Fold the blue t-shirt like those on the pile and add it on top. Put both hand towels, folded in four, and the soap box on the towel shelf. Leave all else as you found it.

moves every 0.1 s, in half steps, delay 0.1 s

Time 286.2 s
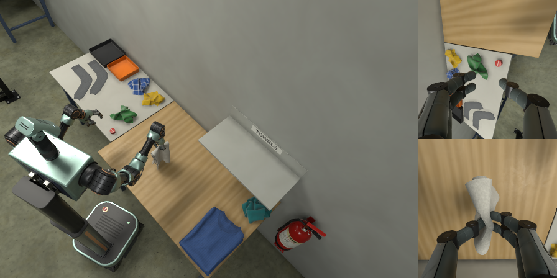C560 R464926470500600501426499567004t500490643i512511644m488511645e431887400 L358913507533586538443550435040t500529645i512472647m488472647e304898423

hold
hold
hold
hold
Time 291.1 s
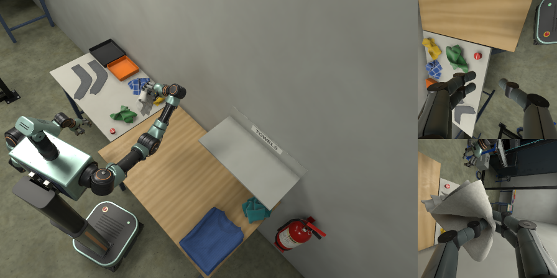C560 R446829508422550538455414522003t500493641i512512646m488513646e457841427 L340924495525591534447542427040t500529645i512472647m488472647e279892414

hold
hold
hold
hold
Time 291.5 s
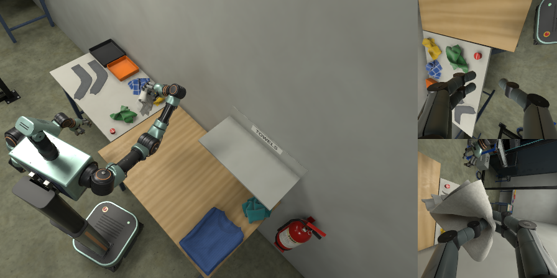C560 R446829508422550538455414522003t500493641i512512646m488513646e457841427 L340924495525591534447542427040t500529645i512472647m488472647e279892414

hold
hold
hold
hold
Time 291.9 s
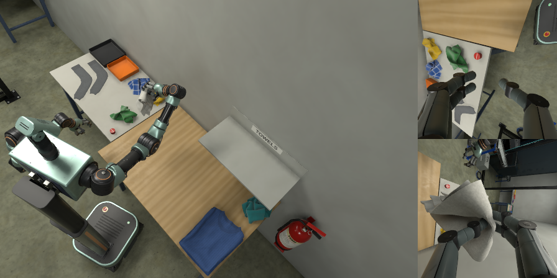C560 R446829508422550538455414522003t500493641i512512646m488513646e457841427 L340924495525591534447542427040t500529645i512472647m488472647e279892414

B501496499
B503489496
B506481493
B508474491
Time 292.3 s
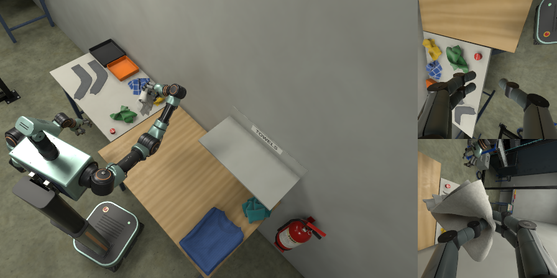C560 R447828508423551538454414522003t500493641i512512646m488513646e460841426 L341924495525591534447542427040t500529645i512472647m488472647e281892414

B510466488
B512459485
B514452483
B515448481
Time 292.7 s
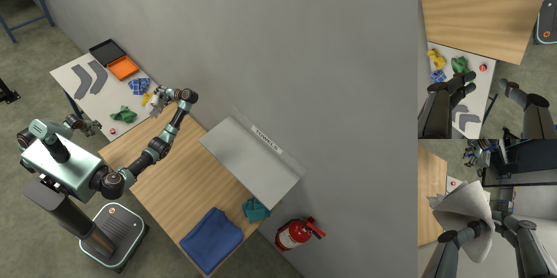C560 R467829502424550541455414524003t500493641i512512646m488513646e476841420 L360924493526591533444542429040t500529645i512472647m488472647e297893414

B516442479
B517439478
B519435477
B519433476
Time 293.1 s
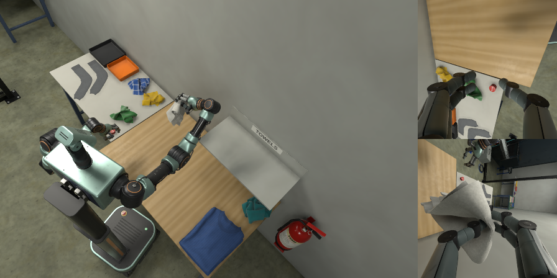C560 R498829491427550545457414526003t500493641i512512646m488513646e502841408 L392924487528591531440542432040t500529645i512472647m488472647e323892412

B519431475
B520428474
B520431475
B520430474
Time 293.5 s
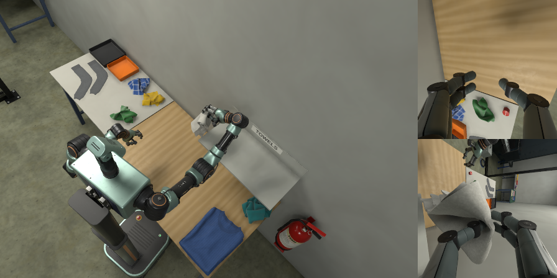C560 R537829474430550551459414529003t500493641i512512646m488513646e534841392 L430924478530591529435542437040t500529645i512472647m488472647e356892409

B518434476
B518434476
B517440478
B517442479
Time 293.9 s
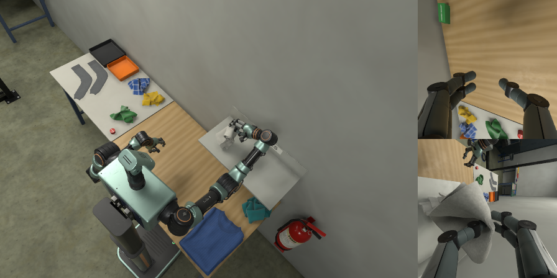C560 R574829454434550556461413532003t500493641i512512646m488513646e564841373 L467924467532591527431542442040t500529645i512472647m488472647e387892403

B515449482
B513453483
B511461486
B510468488
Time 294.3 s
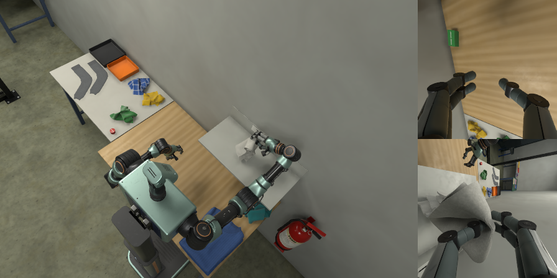C560 R601829437437550559463413534002t500493641i512512646m488513646e587841357 L496924456534591525427542446040t500529645i512472647m488472647e412892397

B508475491
B505482494
B503490496
hold
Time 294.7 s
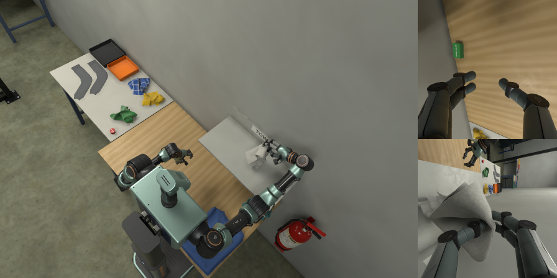C560 R615829428439550561464413535002t500493641i512512646m488513646e598841348 L509924450534591524426542448040t500529645i512472647m488472647e424892393

hold
hold
hold
hold
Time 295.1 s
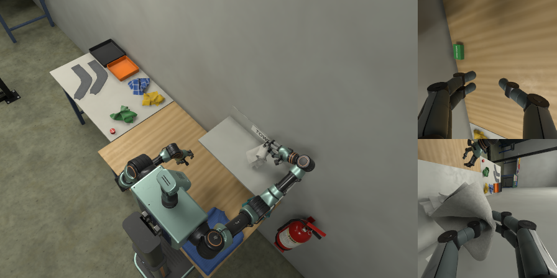C560 R615829428439550561464414535002t500493641i512512645m488513646e599841347 L510924450535591524426542448040t500529645i512472647m488472647e426892393

hold
hold
hold
hold
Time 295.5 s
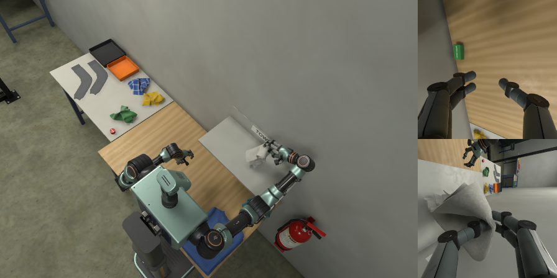C560 R615829428439550561464413535002t500493641i512512645m488513646e599841348 L510924450535591524426542448040t500529645i512472647m488472647e426892393

hold
hold
hold
hold
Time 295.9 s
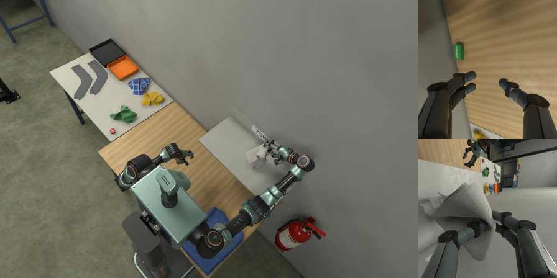C560 R615829428439550561464414535002t500493641i512512645m488513646e599841348 L510924450535591524426542448040t500529645i512472647m488472647e426892393

hold
hold
hold
hold
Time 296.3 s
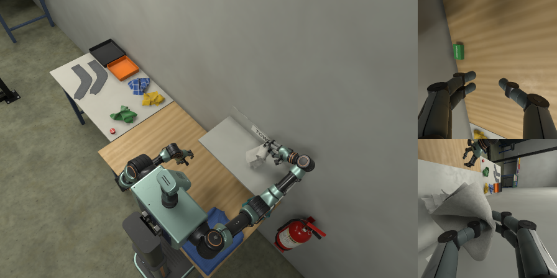C560 R615829428439550561464414535002t500493641i512512645m488513646e599841348 L510924450535591524426542448040t500529645i512472647m488472647e426892393

hold
hold
hold
hold
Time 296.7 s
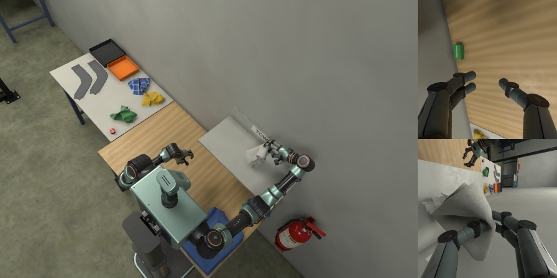C560 R615829428439550561464414535002t500493641i512512645m488513646e599841348 L510924450535591524426542448040t500529645i512472647m488472647e426892393

hold
hold
hold
hold
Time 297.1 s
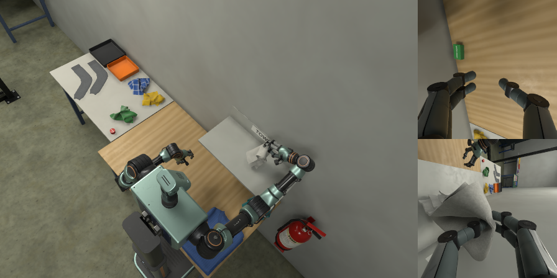C560 R615829428439550561464414535002t500493641i512512645m488513646e599841348 L510924450535591524426542448040t500529645i512472647m488472647e426892393

hold
hold
hold
hold
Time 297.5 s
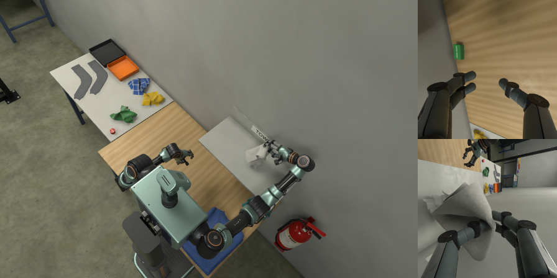C560 R615829428439550561464414535002t500493641i512512645m488513646e599841348 L510924450535591524426542448040t500529645i512472647m488472647e426892393

hold
hold
hold
hold
